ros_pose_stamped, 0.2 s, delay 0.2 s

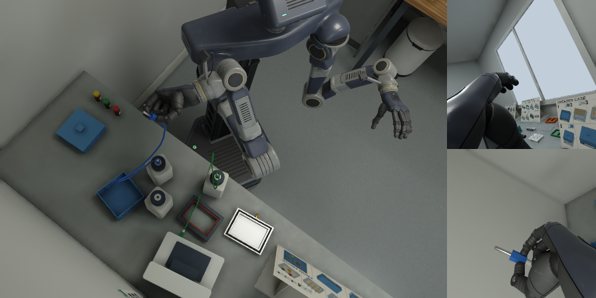R 229 -470 718, 60 -80 2, -74 -56 -38, 3, tips 19 34 106, 18 59 108, 7 45 62, -10 43 55, -22 42 50. L 440 279 421, 69 -47 -55, -58 9 -81, 96, tips 15 20 118, 21 -114 119, 4 -115 120, -13 -116 117, -28 -112 97. Base. Camera 630 -562 1652, -27 23 -94, 42 90 10
right_pose: {position: {x: 0.2292, y: -0.4702, z: 0.7185}, orientation: {x: 0.554, y: -0.430, z: 0.688, w: 0.188}}
right_gripper: {position: 0.0031}
right_thumb: {thumb_x: 0.0187, thumb_y: 0.0338, thumb_z: 0.1060}
right_index: {index_x: 0.0182, index_y: 0.0587, index_z: 0.1078}
right_middle: {middle_x: 0.0066, middle_y: 0.0451, middle_z: 0.0622}
right_ring: {ring_x: -0.0101, ring_y: 0.0434, ring_z: 0.0553}
right_little: {little_x: -0.0218, little_y: 0.0419, little_z: 0.0503}
left_pose: {position: {x: 0.4404, y: 0.2793, z: 0.4215}, orientation: {x: -0.507, y: 0.719, z: -0.446, w: 0.166}}
left_gripper: {position: 0.0960}
left_thumb: {thumb_x: 0.0155, thumb_y: 0.0205, thumb_z: 0.1182}
left_index: {index_x: 0.0210, index_y: -0.1144, index_z: 0.1190}
left_middle: {middle_x: 0.0043, middle_y: -0.1147, middle_z: 0.1203}
left_ring: {ring_x: -0.0128, ring_y: -0.1155, ring_z: 0.1170}
left_little: {little_x: -0.0283, little_y: -0.1122, little_z: 0.0967}
base: {forward: 0.0000, left: 0.0000, turn_left: 0.000}

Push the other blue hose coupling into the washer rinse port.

right_pose: {position: {x: 0.2306, y: -0.4707, z: 0.7183}, orientation: {x: 0.554, y: -0.430, z: 0.688, w: 0.188}}
right_gripper: {position: 0.0000}
right_thumb: {thumb_x: 0.0194, thumb_y: 0.0409, thumb_z: 0.1020}
right_index: {index_x: 0.0193, index_y: 0.0520, index_z: 0.1045}
right_middle: {middle_x: 0.0067, middle_y: 0.0451, middle_z: 0.0627}
right_ring: {ring_x: -0.0102, ring_y: 0.0435, ring_z: 0.0548}
right_little: {little_x: -0.0217, little_y: 0.0426, little_z: 0.0504}
left_pose: {position: {x: 0.4406, y: 0.2796, z: 0.4213}, orientation: {x: -0.507, y: 0.719, z: -0.445, w: 0.166}}
left_thumb: {thumb_x: 0.0157, thumb_y: 0.0201, thumb_z: 0.1178}
left_index: {index_x: 0.0212, index_y: -0.1147, index_z: 0.1193}
left_middle: {middle_x: 0.0043, middle_y: -0.1148, middle_z: 0.1203}
left_ring: {ring_x: -0.0127, ring_y: -0.1157, ring_z: 0.1169}
left_little: {little_x: -0.0283, little_y: -0.1124, little_z: 0.0967}
base: {forward: -0.0002, left: 0.0000, turn_left: 0.000}
